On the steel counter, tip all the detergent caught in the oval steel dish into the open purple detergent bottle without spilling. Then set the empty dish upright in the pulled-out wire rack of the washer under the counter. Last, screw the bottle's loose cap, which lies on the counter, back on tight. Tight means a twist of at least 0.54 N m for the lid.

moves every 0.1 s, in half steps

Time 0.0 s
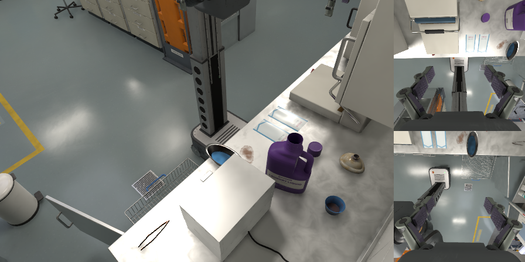C548 R489604484500600500429500430106e431578532 L612629497500600500429500430106e583594571

R500498504 L498500508
R500500502
R502506492498500498500
R506516474498498496500
R510532450496496494500 L500498506
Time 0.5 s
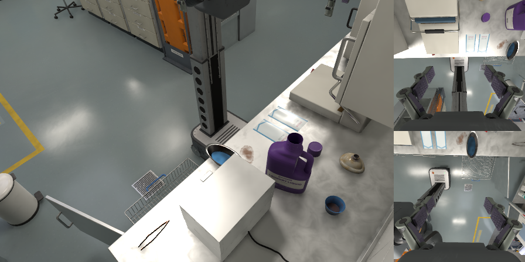C548 R490605483501600499429500430106e431579531 L612629498500600501429500430106e583593571

R515550426494494490500
R521570402492494488500
R527594384490494486500
R531616370488494484500
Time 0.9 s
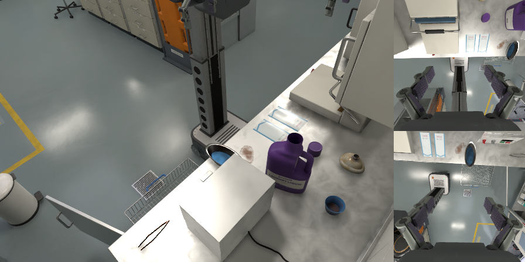C548 R492614469506600497431502428106e431587521 L613629497500600501429500430106e584595570

R533642364488494482500
R533668362486496482500
R531692366486498484500
R529714378486500486500
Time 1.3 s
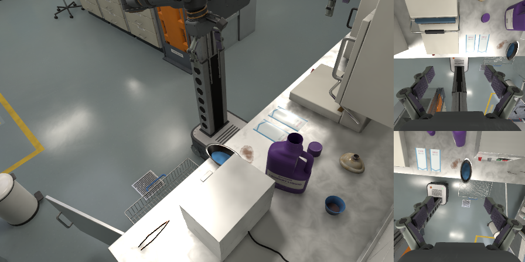C548 R497638447516598492433505425106e433606507 L613629497500600500429500430106e584595571

R523732396488500488500e524670452
R519744418488500492500
R514748442488502494500
R510744468490502498500
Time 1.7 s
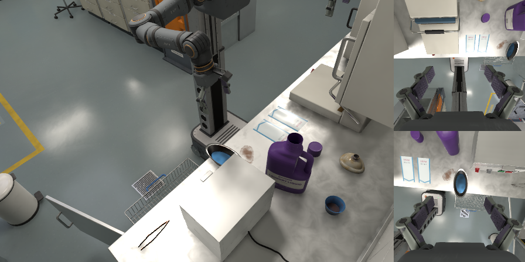C548 R501675431522597487434505425106e436632501 L613629497500600501429500430106e584595570

R504732492492502500500
R500712510492500502500
R496688524494500504500
R496656530
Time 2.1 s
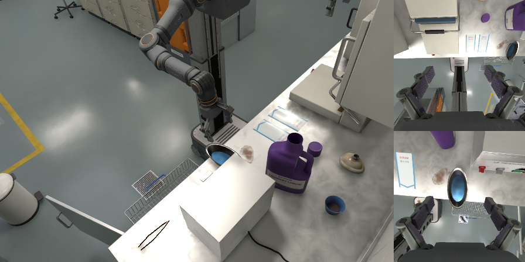C548 R501709430521596484434503425106e439653504 L613629497500600501429500430106e584595570

R496622530496500504500
R496584524
R498548518
hold
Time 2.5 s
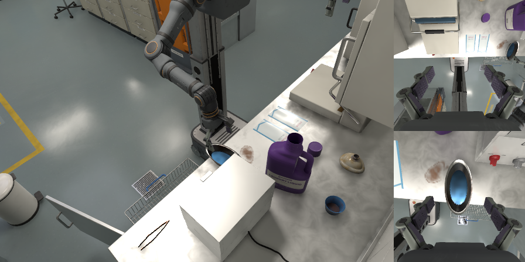C548 R501726433520597483434500425106e441662509 L613629497500600501429500430106e584595570

hold
hold
R498498504
hold
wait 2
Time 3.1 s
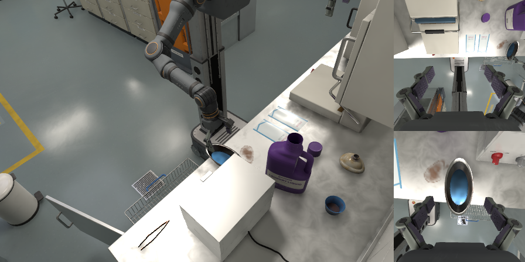C548 R501727434520597483434500425106e441663509 L613629497500600501429500430106e584595570

hold
R498494506
R498492508
hold
hold
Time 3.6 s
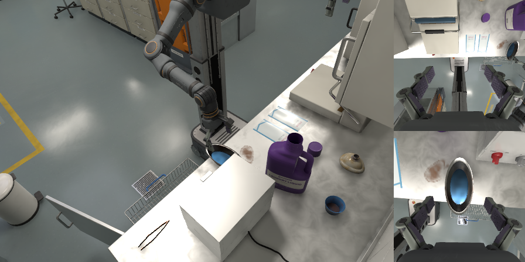C548 R501727434520597483434500425106e440662509 L613629497500600501429500430106e584595570

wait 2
R498504504498500498500
R498512504494500494500
R496526506488500488500
R494540508482500480500
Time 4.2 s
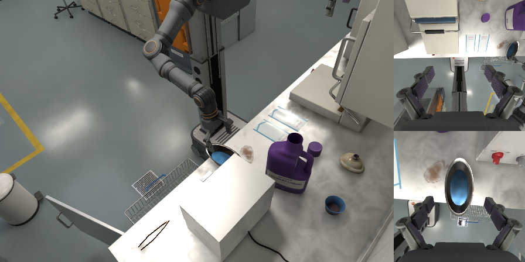C548 R501729434522596481434500425106e439661510 L613629497500600501429500430106e584595570

R492554510478500474500
R492564512474500468500
R490570512470500466500
R490570510470500466500
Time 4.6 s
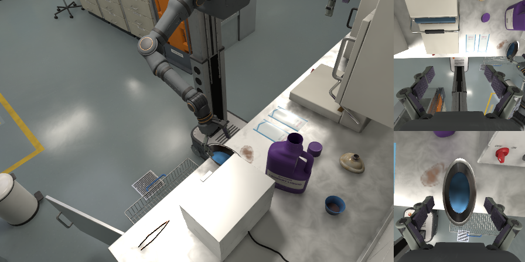C548 R500738435536588469434500425106e433659514 L612629497500600501429500430106e584595570

R494566506472500470500
R500558502476500474500
R510546494482500482500
R518534488488502488500
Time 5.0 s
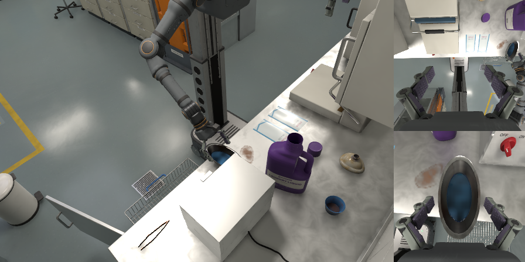C548 R500747436547578459434500425106e433667521 L612629497500600501429500430106e584595570

R524522482
R526516484 L498500508
R522510486
R516504492
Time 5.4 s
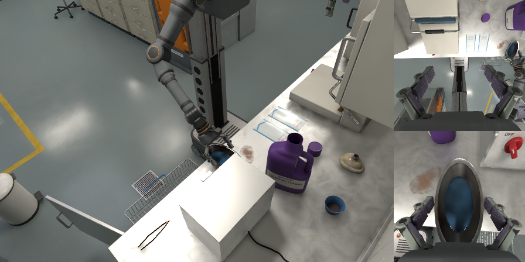C548 R503752432550575456434500425106e439674522 L613629497500600501429500430106e584595570

R508500496
hold
hold
hold
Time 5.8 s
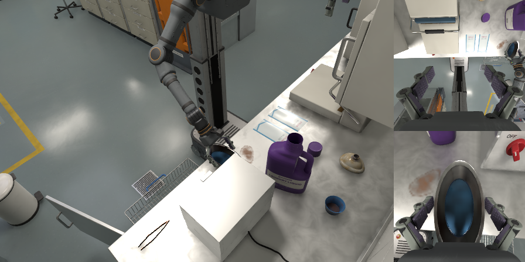C548 R504752431550575456434500425106e441675522 L612629497500600501429500430106e584595571

hold
R500498504500500500460
R500498504500500500460
R500496504500500500460
R500496502500500500460
R500496502500500500460
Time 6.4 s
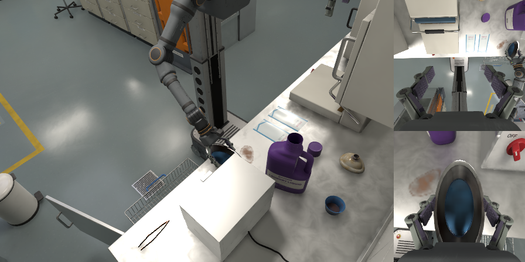C548 R504752431550575456434500425094e441675522 L612629497500600501429500430106e584595571

R500496502498500500490
R500496504498500500490
R500496504500500500490
hold
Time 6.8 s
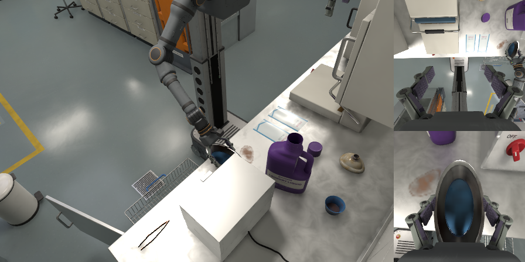C548 R504752431550575456434500425093e441675522 L612629497500600501429500430106e584595571

hold
hold
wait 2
R500490502
R502482502
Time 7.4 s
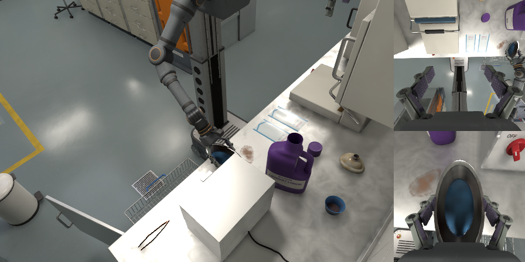C548 R504752431550575456434500425093e441675522 L612629497500600501429500430106e584595571

R506464502
R510448502498498502500
R518428498
R526412496500498504500
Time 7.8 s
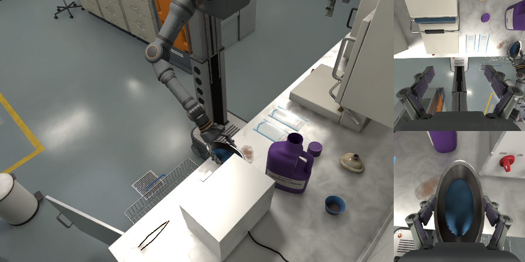C548 R506745431549575456434499425093e438671520 L612629497500600501429500430106e584595571

R534398494
R540388490500500504500
R546384488500500504500
R550382486
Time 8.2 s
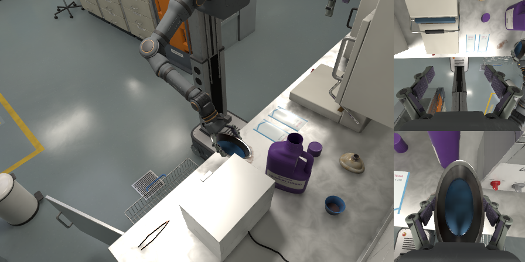C548 R512728429548576456434498425093e435662515 L612629497500600501429500430106e584595571

R552382482500500504500
R552382480500498504500
R552382478
R552382478500498504500
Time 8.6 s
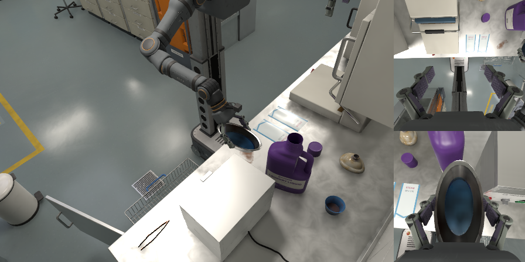C548 R521711425546578457435497424093e437658509 L613629497500600501429500430106e584595571

R554384476
R556384474500498504500
R560388472500498506500
R562392469500498506500
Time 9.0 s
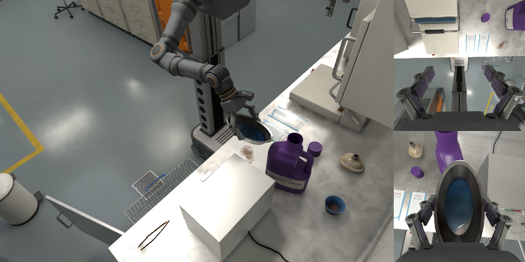C548 R529693420544579458435496424093e448663504 L612629497500600501429500430106e584595571

R564402467500498508500
R564412469500498508500
R558426474500498508500
R552440480500498508500
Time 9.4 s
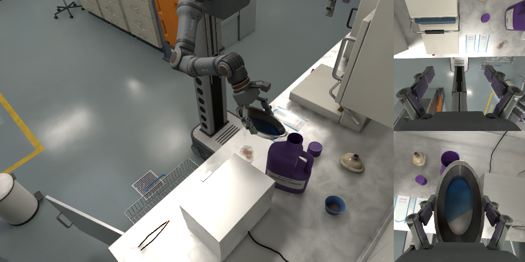C548 R538681414541581459437494423093e468667498 L613629497500600501429500430106e584595571

R540458486
R528470492500498504500
R516482498
R506488500498500502500
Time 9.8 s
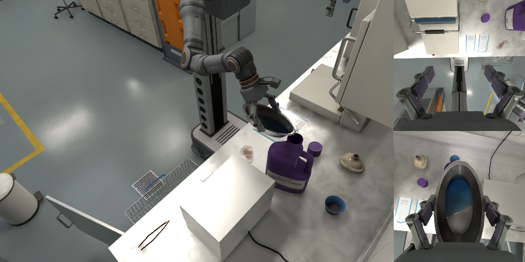C548 R543677412540583460438493422093e479666496 L613629497500600501429500430106e584594571

hold
hold
hold
hold
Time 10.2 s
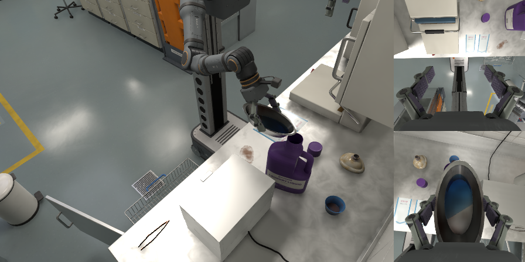C548 R543676412539582459437492423093e480666496 L612629497500600501429500430106e584594571

R500496502500498504500
R498498498502494510500
R496498494502488520500
R496500490502482528500
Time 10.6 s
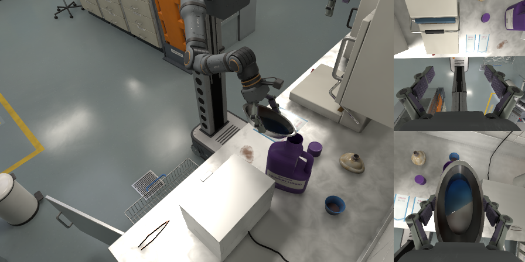C548 R543677411537584461440490421093e482665495 L612629497500600501429500430106e584594571

R498496488502480534500
R500494488502478536500
R502492490500478536500
R502492492498480534500
